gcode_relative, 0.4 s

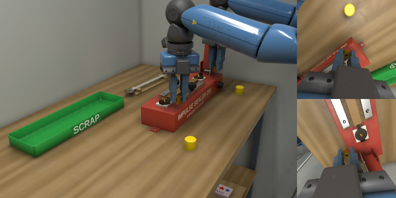R 478 -95 115, 1 0 -100, 98 -20 1, 18. L 474 192 103, 0 0 -100, 75 66 0, 18. Camera 122 881 428, 50 -77 -40, -84 -54 -1

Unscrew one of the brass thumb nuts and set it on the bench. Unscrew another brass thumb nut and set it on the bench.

T1 G91 G1 X-55.2 Y-19.6 Z-50.6 A-0.1 B0.1 C8.8 S0.0
T2 G91 G1 X-56.5 Y18.8 Z-44.6 A-0.1 B-0.3 C-27.7 S0.0
